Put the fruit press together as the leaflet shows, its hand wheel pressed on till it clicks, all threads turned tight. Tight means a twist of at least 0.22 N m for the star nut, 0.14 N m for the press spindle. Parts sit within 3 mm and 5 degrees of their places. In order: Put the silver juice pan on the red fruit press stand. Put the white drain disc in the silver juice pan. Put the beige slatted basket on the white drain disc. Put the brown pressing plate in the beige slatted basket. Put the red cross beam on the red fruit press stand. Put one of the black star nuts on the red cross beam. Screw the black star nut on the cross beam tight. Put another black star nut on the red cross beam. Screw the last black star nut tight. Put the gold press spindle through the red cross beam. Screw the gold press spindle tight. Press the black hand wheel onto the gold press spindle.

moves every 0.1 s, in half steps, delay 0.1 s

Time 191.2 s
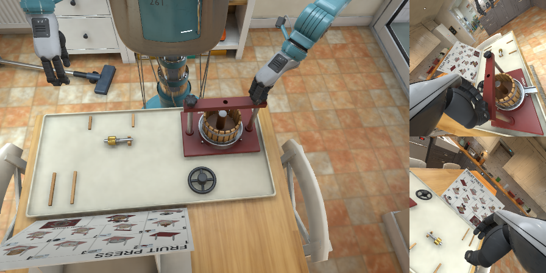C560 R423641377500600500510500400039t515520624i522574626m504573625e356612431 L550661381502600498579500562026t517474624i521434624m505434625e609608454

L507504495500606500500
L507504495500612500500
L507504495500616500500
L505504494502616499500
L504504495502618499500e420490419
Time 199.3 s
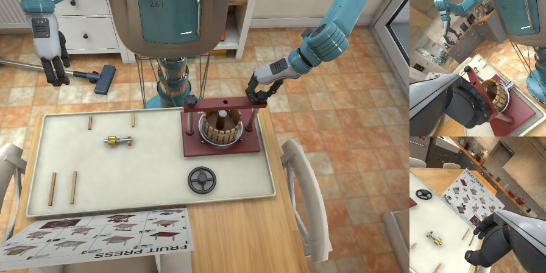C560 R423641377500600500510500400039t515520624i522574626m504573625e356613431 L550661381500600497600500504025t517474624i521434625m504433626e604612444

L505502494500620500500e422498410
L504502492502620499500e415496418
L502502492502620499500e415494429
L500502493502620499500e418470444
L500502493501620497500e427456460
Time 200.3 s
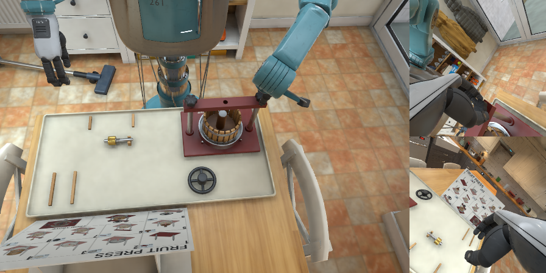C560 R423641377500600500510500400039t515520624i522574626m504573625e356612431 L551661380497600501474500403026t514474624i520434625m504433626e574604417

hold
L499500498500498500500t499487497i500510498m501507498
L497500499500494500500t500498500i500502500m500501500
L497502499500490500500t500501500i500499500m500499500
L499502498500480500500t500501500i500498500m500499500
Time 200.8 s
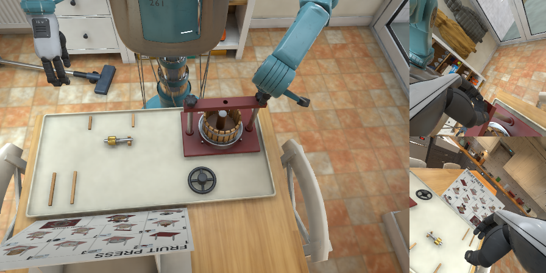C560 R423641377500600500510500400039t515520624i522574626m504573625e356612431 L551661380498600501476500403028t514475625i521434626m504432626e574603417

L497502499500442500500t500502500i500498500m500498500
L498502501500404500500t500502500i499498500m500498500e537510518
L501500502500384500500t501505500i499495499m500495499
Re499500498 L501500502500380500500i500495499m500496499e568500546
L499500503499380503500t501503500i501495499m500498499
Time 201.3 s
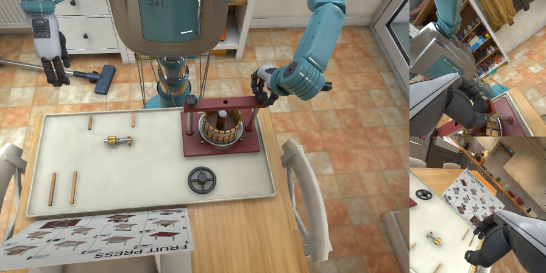C560 R423641376500600500510500400039t515520624i522574626m504573625e356612431 L551662380498600499544500410037t514479625i520428625m504427626e580605420

L498500501499380503500t500501500i501499500e580494571
L498498501498380501500
L497498502500378500500e571486590
L497500502499378503500
L498500501499382503500e546478585
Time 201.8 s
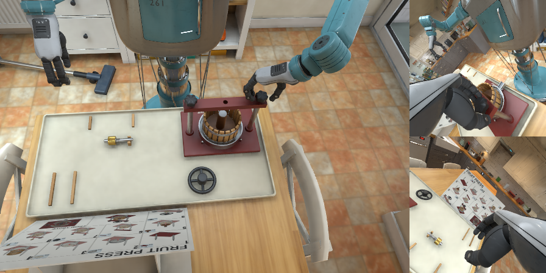C560 R423641377500600500510500400039t515520624i522574626m504573625e356612431 L551662380501600498600499498040t515481625i521426625m504426625e600603439

L498498501499398503500
L497498499498414501500
L497500499498422501500
L498500501498426501500
L498500501500430500500e498484508
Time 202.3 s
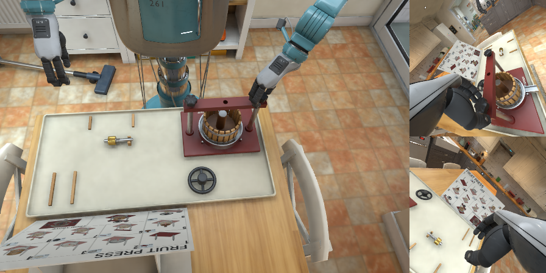C560 R423641376500600500510500400039t515520624i522574626m504573625e356613431 L550662380502600498568500573040t515481625i521426625m504426625e606596454

L497500499500432500500e503508498
L501500497500424500500e501524484
L501498497498412501500e496532469
L499498496498402501500
L499498496498392501500
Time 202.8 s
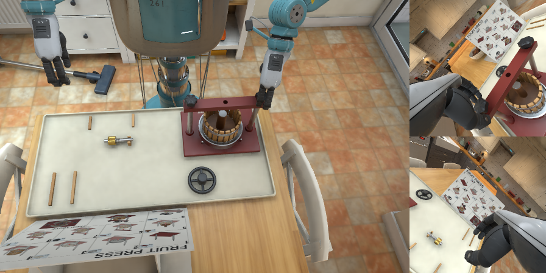C560 R423641377500600500510500400039t515520624i522574626m504573625e356612431 L550662380502600500505500600040t515481625i521426625m504426625e606598453

L499500496500384500500
L502500496499378498500
L502500496501378497500e413478414
L502500499502380499500e409476427
L501500502502380499500
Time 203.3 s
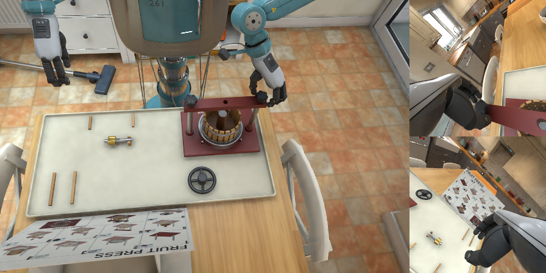C560 R423641376500600500510500400039t515520624i522574626m504573625e356612431 L550661379501600501416500554040t515481625i521426625m504426625e590593432

L501500502502378499500e431506448
L501502502502386499500e437500461
L500500500500428500500
hold
L501500502500496500500
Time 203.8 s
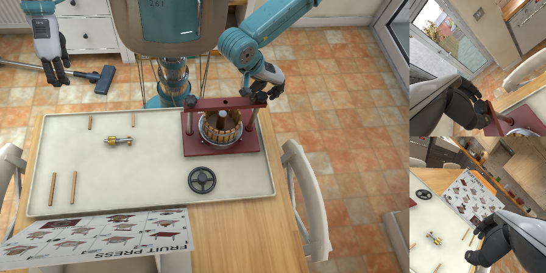C560 R423641376500600500510500400039t515520624i522574626m504573625e356612431 L550661380499600502404500471040t515481625i521426625m504426625e573592421

hold
hold
L499500498500502500500t500494500i500505500m500505500
hold
L500500500500502500500t500494500m500505500
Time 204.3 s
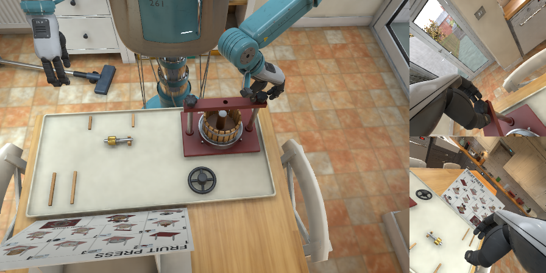C560 R423641376500600500510500400039t515520624i522574626m504573625e356612431 L551661380499600502404500471035t515478625i521428625m504428625e573592421

L500500500500504500500t500499500i500505500m500505500
Lm500505500
L502500499500502500500i500505500m501500500
L500500500500502500500t500497499i500501500m500501500
L500500500500504500500t501487498i500504499m500503499
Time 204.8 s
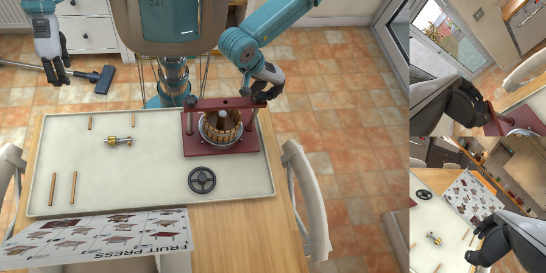C560 R423641377500600500510500400039t515520624i522574626m504573625e356612431 L551661380499600502404500473029t515477625i521434626m504432626e573592421

L500500500500508500500t502479495i499509497m500507498
L500500500500518500500t501481495
L500500500500556500500t501482495i499511497m500508498e520484518
L500500500500594500500
L501500502500614500500t500481495
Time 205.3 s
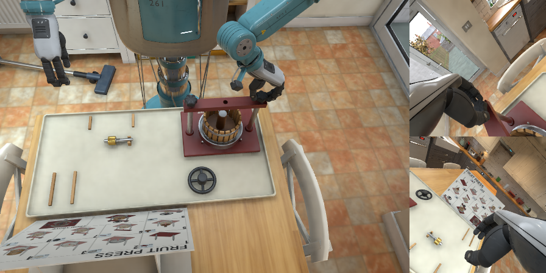C560 R423641376500600500510500400039t515520624i522574626m504573625e356612431 L550662379500600503400500502026t516475625i521434625m504433626e575590422

L501500502500620500500t500478493i500512496m501508497e572494560
L499500503500620500500t500475493i500514496
L501500504500620500500t499474492e586518580
L502500503500620500500e594544588
L502502503500620500500m500508497
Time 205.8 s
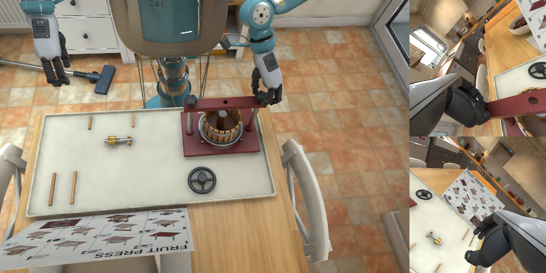C560 R423641376500600500510500400039t515520624i522574626m504573625e356612431 L549661380503600501453500588026t517475625i522435625m504434626e593590438

L504502502500610500500
L506500501498598501500
L506502501499590503500
L507502500501586502500
L506500498500582500500e509530506
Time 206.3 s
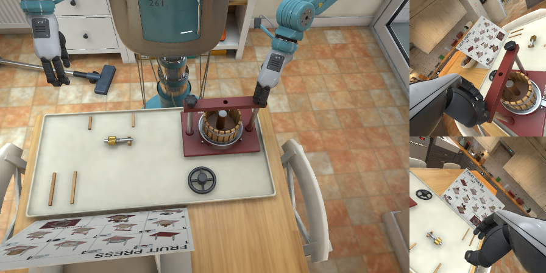C560 R423641377500600500510500400039t515520624i522574626m504573625e356612431 L549662381502600499542500591025t517474625i522434626m503433626e608601455

L508500497500582500500e507546493
Re499498498 L508500497500586500500e500558476
Re499498498 L508502497501592502500t498476492i499515495m501509496e489554459
L508502497501602502500
L507502495500612500500
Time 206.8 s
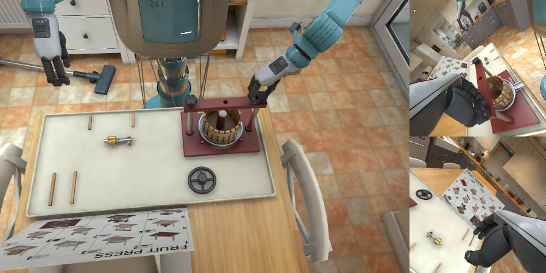C560 R423641377500600500510500400039t515520624i522574626m504573625e356613431 L550662381501600498594500534025t517473625i522434626m504433626e608612451

L505500494500618500500
L505500494500620500500e431502409
L505502494502620499500t497478492i498517494m500511496e421490413
L503502493502620499500e415490418
L502500492502620499500e414492428
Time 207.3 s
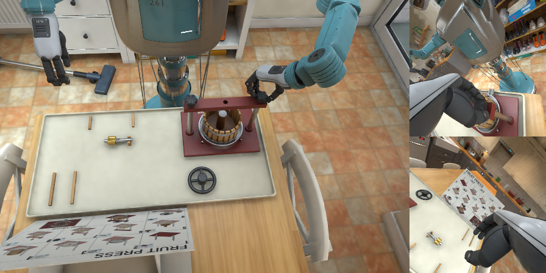C560 R423641377500600500510500400039t515520624i522574626m504573625e356612431 L551662381498600498576500435025t515473624i521433625m504432626e594614430

L500500493500620500500e419466442
L498500494499620498500e428442462
L498500494499618498500e439442474
Re500504500 L497498495501582497500
L498500497502536499500e481482496
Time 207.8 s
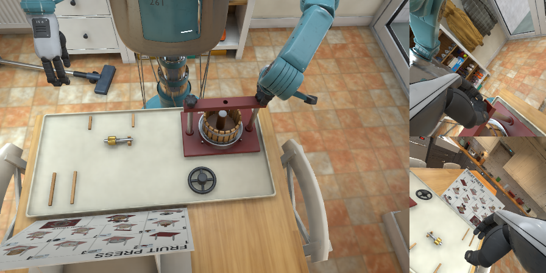C560 R423641377500600500510500400039t515520624i522574626m504573625e356611431 L551662380497600501481500402026t514474624i521434625m503432625e576605418

L499500498500508500500
L497498499t501477493i500515495
hold
Lt501486497i500509498m501507498
L497500499500498500500t500498500i499501500m500501500
L497500499500494500500t500501500i499499500m500499500
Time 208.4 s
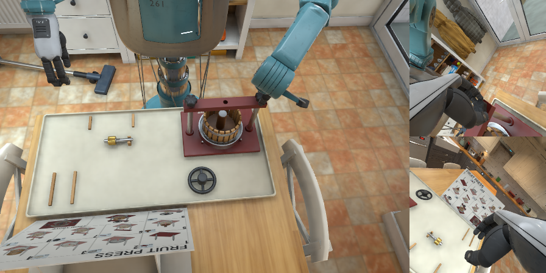C560 R423641377500600500510500400039t515520624i522574626m504573625e356612431 L551662380498600501474500403026t513474624i522434625m504432625e573603417

L499500498500488500500t499501500i499499500m500498500
L497500499500470500500t499501500i500498500m500498500
L498500501498430501500t500502500i500498500m500498500
L499500503498396501500t501505500i500495500m500496500e546510522
L501500502500382500500i500495500
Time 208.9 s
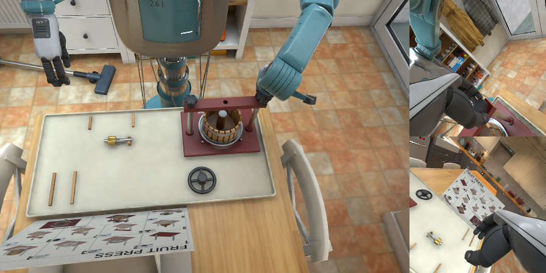C560 R423641377500600500510500400039t515520624i522574626m504573625e356612431 L551662380498600500500500400032t513476624i521430626m504429626e576605418

Re499498498 L501500502501380502500t502503500e570500549
L499502503501380502500i500499500m500500499
L499500503500380500500t501500500e580494574
L498500501498380501500
L498500501498380501500e569488591
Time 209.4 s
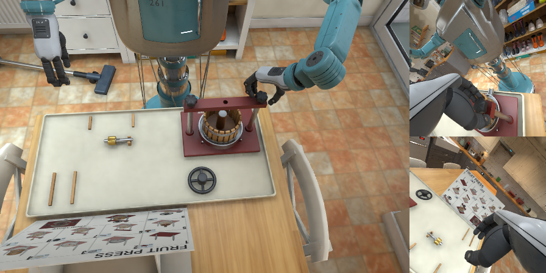C560 R423641376500600500510500400039t515520624i522574626m504573625e356612431 L551662380500600498588499452040t515480624i521426626m504426625e594605431

L498500501498380501500
L497498502498386501500e540472579
L496498501498402504500
L497498499497416502500
L497500499498424501500
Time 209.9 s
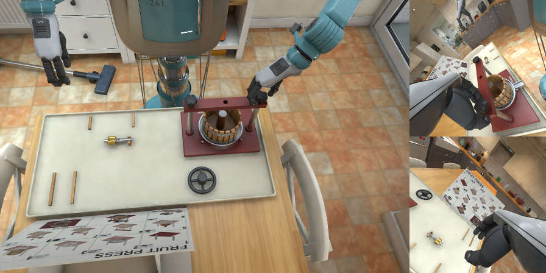C560 R423641377500600500510500400039t515520624i522574626m504573625e356612431 L550662380502600498587499550039t515480624i521426626m504426625e606599452

L498500501499428503500e497470517
L498500501501430502500e499492506
L499500498500430500500e504516495
L501500497500422500500e502530482
L501498494500408500500e494528463
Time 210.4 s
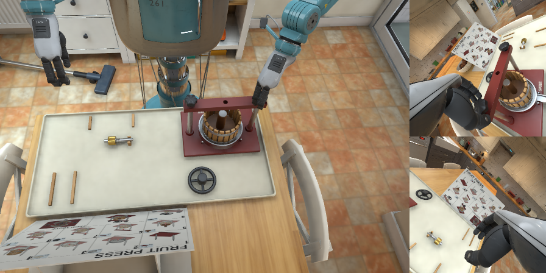C560 R423641377500600500510500400039t515520624i522574626m504573625e356612431 L550662381502600499539500592039t515480624i521426626m504426625e606596455

L499500496500398500500
L499500496497388499500
L501500497499382498500m501500500
L501498497499380498500e417474411
L502500499502380499500e409470419
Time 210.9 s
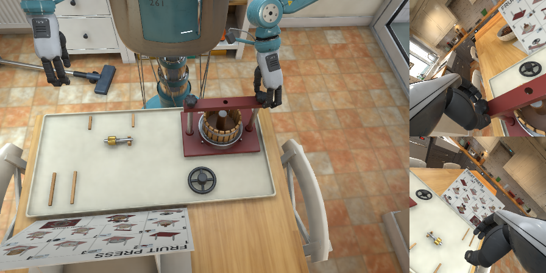C560 R423641377500600500510500400039t515520624i522574626m504573625e356612431 L550662380502600501450500586039t515480624i521426626m504426625e598596439

L502500499502378499500
L502498499502378499500e421494440
L501500502502380499500e427494453
L500500500502398499500e440494466
L500500500501442497500
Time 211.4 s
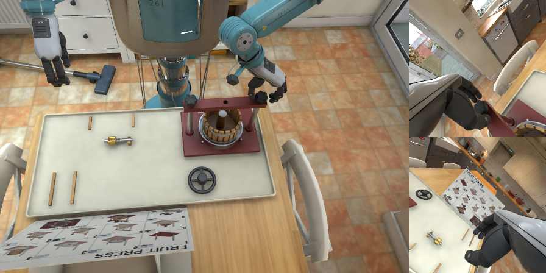C560 R423641376500600500510500400039t515520624i522574626m504573625e356612431 L551662380500600502400500496039t515481624i521426626m505426625e577592423

hold
L501500502500498500500
L500500500
Lt500498500i500502500m500501500
L500500500500502500500t500495500i500506500m500504500
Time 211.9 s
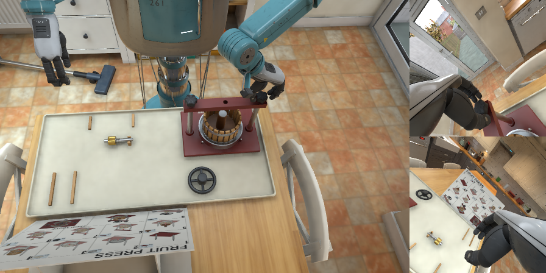C560 R423641377500600500510500400039t515520624i522574626m504573625e356612431 L551662380500600502405501470039t515481624i521426626m505426625e573592420

L500500500t500495500
L500500500500502500500t500495500i500506500m500504500
L500500500500504500500t500501500i500506500m500504500
Lt500501500i500506500m500504501
Li500501499m500504500
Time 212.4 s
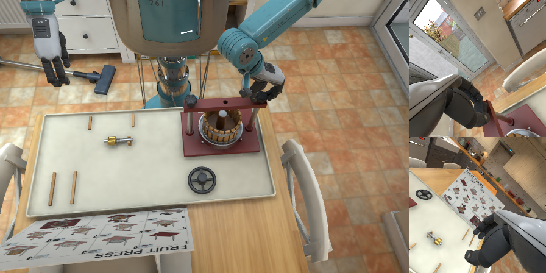C560 R423641376500600500510500400039t515520624i522574626m504573625e356612431 L550662380500600502404501472030t515477625i521433626m505431625e573592420

L500500500500502500500t501491498i500505498m500501499
L499500498500504500500t501481496i500510497m500502498
L499500498500508500500t502474493i499515496m500505498
L500500500500514500500i499516495m500507497
L501500502500546500500i499517494m500508497
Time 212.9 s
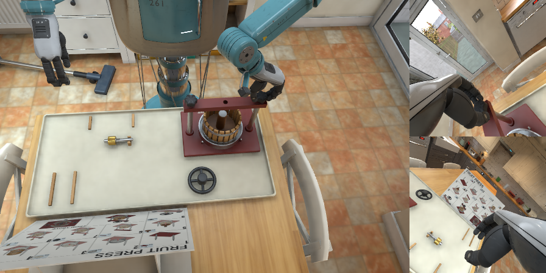C560 R423641376500600500510500400039t515520624i522574626m504573625e356612431 L550662379500600502403500476026t516475624i521435625m504432625e574592421

L501502502500588500500t501477493
L499502503500614500500i499516495e556482547
L499500503500620500500m500507498
L501502504500620500500
L502502503500620500500e585514578
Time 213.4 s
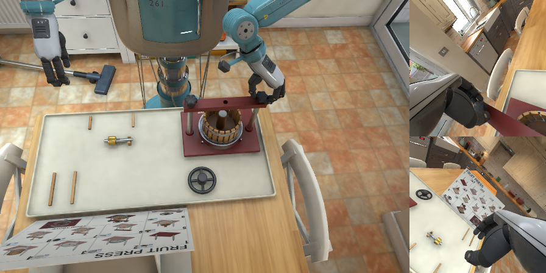C560 R423641377500600500510500400039t515520624i522574626m504573625e356612431 L550662379501600502412500548026t516475624i521436625m504433625e584589429

L503502505500620500500
L503502505500620500500e585554589
L505502504500612500500
L507502503499602498500t498477492
L507502503499594498500
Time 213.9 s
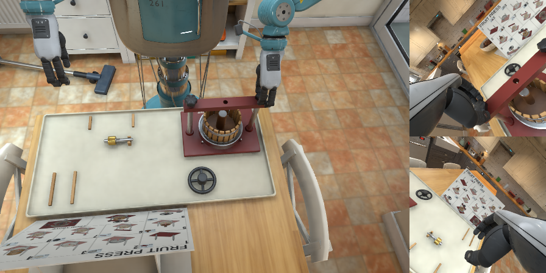C560 R423641377500600500510500400039t515520624i522574626m504573625e356612431 L549662380502600500499500600025t518475624i521435626m504434625e605598450

L508502502498586501500
L509502499499582503500
L508502497500582500500t497478493i500517494e507536495
L509502496500586500500e501554477
Re499502498 L509502496500590500500e492554464
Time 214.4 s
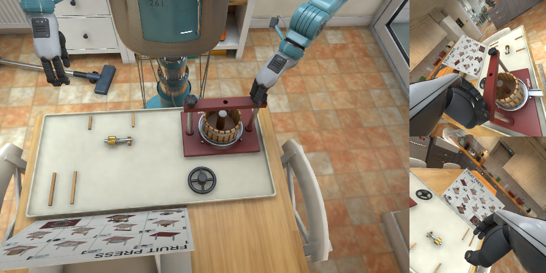C560 R423641377500600500510500400039t515520624i522574626m504573625e356612431 L549662381502600498570500571025t517474624i521435626m504433625e609605455

L509502496500598500500
L508502494500610500500
L508502494500618500500
L507502493500620500500e434504410
L506502491500620500500t498479494m501509497e423494412
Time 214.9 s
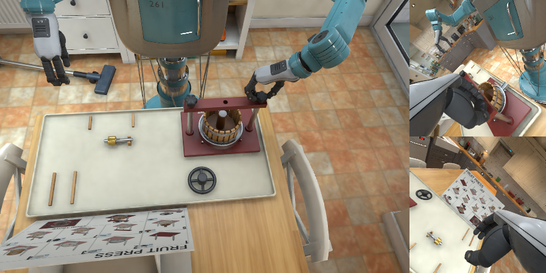C560 R423641377500600500510500400039t515520624i522574626m504573625e356612431 L550662381500600498599500487025t516474624i522435626m504432625e602614440

L504502492500620500500e416488417
L503502491500620500500e415494425
L500502490499620498500e419478442
Re501506502 L499502491499620498500e425460454
Re499508496 L498502494499620498500e435446469
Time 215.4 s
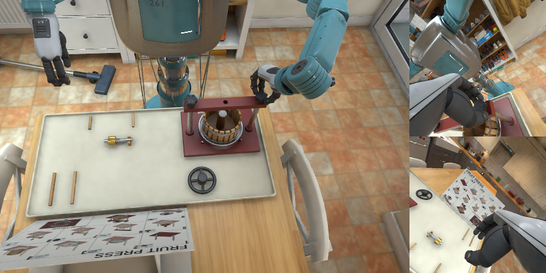C560 R423641377500600500510500400039t515520624i522574626m504573625e356612431 L551662381497600499536500407025t514474624i522435626m505432625e583612421

L498502494501592497500
L498500497502546499500e477482491
hold
Lt502478493m500510496
hold
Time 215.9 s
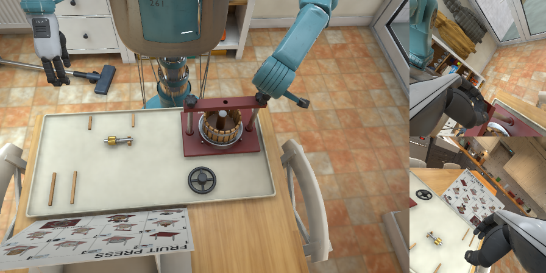C560 R423641377500600500510500400039t515520624i522574626m504573625e356612431 L551662380497600501474501403026t513474624i522436625m505432625e574604417

Lt502484496i499511497m500507498
L496500498500498500500t500495499i500503499m500502499
L496500498500494500500t500501500i500499500m500499500
L497502499500490500500t500502500i500499500m500499500
L499502498498478501500t500502500i500499500m500499500
L500502500498440501500t500502500i500498500m500498500e520504508
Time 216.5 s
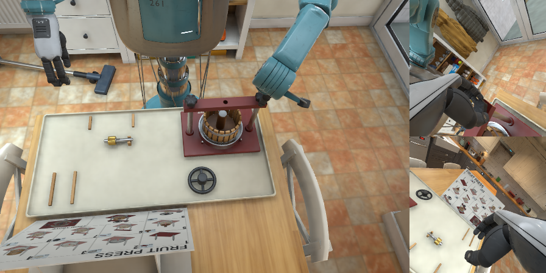C560 R423641377500600500510500400039t515520624i522574626m504573625e356612431 L551662380498600501478501403029t513476624i523433626m505430625e574604417

L498500501500402500500t500505500i499493500m500495500
Re499500498 L499500503500382500500t501504500i499493499e556506532
L499500503500380500500i498494499m499498500
L499498503500380500500i499498500m499501500e577496564
L499498503499380503500t501500500i500501500
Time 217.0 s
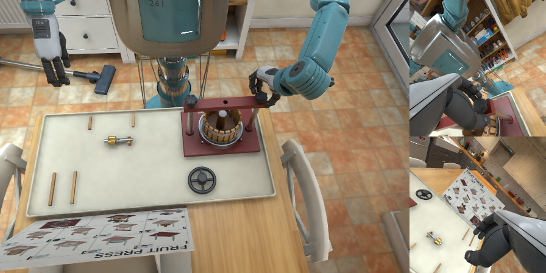C560 R423641376500600500510500400039t515520624i522574626m504573625e356613431 L551662380499600498556500417040t514480624i522425625m505425626e585606423

L499500503499380503500e579492584
L498500501498380501500i500501500
L498498501498382501500e557482587
L498500501498386501500
L497498499499400503500
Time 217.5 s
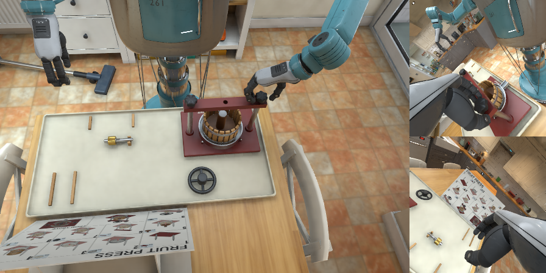C560 R423641377500600500510500400039t515520624i522574626m504573625e356612431 L551662380501600498599499510039t515480624i521426625m504426626e603603444

L497498499497416502500e512466545
L497500499498422501500
L498500501500426500500e499468520
L498498501500430500500e500492507
L497500499500432500500e504510499
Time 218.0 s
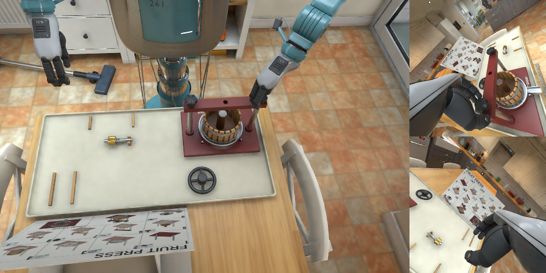C560 R423641376500600500510500400039t515520624i522574626m504573625e356612431 L550662380502600499563500578039t515480624i521426625m504426626e606595455

L499502498498424501500e503526486
L499500496498412501500e495532467
L501498494498402501500e479516449
L501498497500392500500
L501498497500384500500
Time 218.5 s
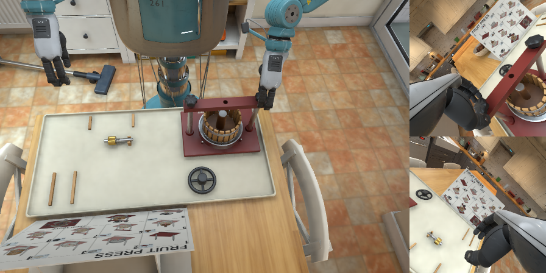C560 R423641377500600500510500400039t515520624i522574626m504573625e356613431 L550662380502600500495500600039t515480624i521426625m504426626e605599449

L501500497499380498500e422470410
L501500497501378497500e409472412
L501500497502378499500e410476426
L502500499502378499500
L503500501502380499500e427496450
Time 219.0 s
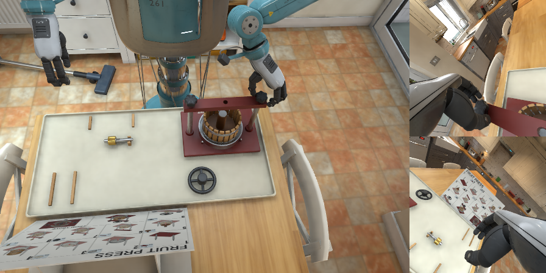C560 R423641377500600500510500400039t515520624i522574626m504573625e356612431 L550662379501600502410500544039t515480624i521426625m504426626e586593428

L501500502502388499500e434490463
L500498500499428498500
L500500500500472500500
L501500502
hold
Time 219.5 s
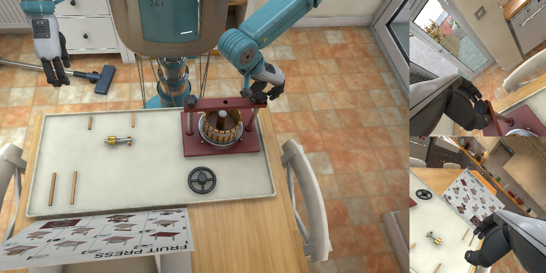C560 R423641376500600500510500400039t515520624i522574626m504573625e356613431 L551662379499600502405500470039t515480624i521426625m504426626e573592420

hold
Lt500495500i500505500m500505500
L500500500500502500500
Li500505500m500506500
L500500500500504500500t500501500i500505500m500506500
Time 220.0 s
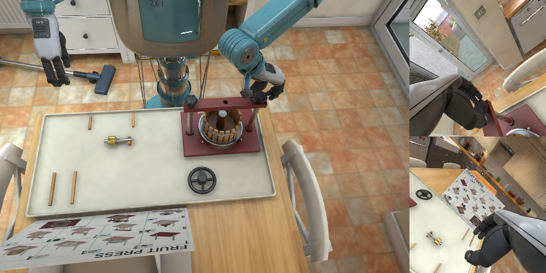C560 R423641376500600500510500400039t515520624i522574626m504573625e356613431 L551662380499600503404500471033t515478624i521429625m504430626e573592420

Li500505500m500506500
Li500505500m500500499
L499500498500502500500t500498500i500501500m500502499
L499502498500504500500t501489498i500505498m500504498
L499500498500508500500t502482496i500509497m501507498
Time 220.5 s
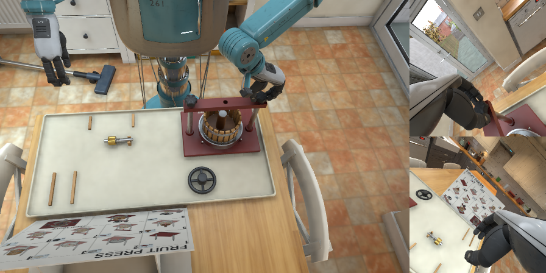C560 R423641377500600500510500400039t515520624i522574626m504573625e356613431 L551662380499600503404500473030t515479624i521434626m504433625e574592421

L500500500500518500500i499510497m501507498
L500500500500552500500t501484496i499510497m501508498e517482518
L499500498500588500500
L498500501500608500500
L499500503498612501500t499482495i500510497m500508497e566492554
